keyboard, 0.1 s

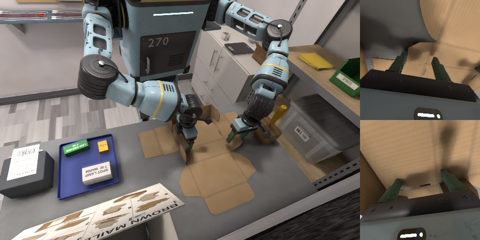R 93 658 441, 0 100 0, 35 0 -93, 99. L 327 636 452, -9 100 -3, -93 -10 -36, 63. Base. Camera 673, 9 76 64, 99 -12 0

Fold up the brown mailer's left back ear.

L> a15 r7 s6 x3
